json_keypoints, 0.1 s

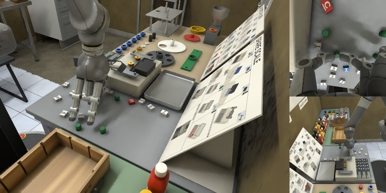R 460 215 18, 1 -4 -100, 32 -95 4, 10, tips 0 -19 158, 30 123 159, 0 14 160, -30 118 162. Camera 847 -178 470, -35 69 -63, 86 50 7
{"arm": {"points": [459.4, 218.9, 138.0, 455.7, 229.0, 17.5, 465.3, 200.2, 18.6], "thumb": [0.0, -19.2, 157.9], "index": [30.3, 122.8, 158.7], "middle": [0.0, 14.4, 160.0], "ring": [-30.3, 118.4, 162.5]}}

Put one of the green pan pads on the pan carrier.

{"arm": {"points": [459.4, 218.9, 138.0, 457.3, 224.1, 17.7, 463.6, 205.1, 18.4], "thumb": [0.0, -16.0, 157.2], "index": [30.3, 117.2, 163.3], "middle": [0.0, 11.5, 159.1], "ring": [-30.3, 117.6, 162.8]}}
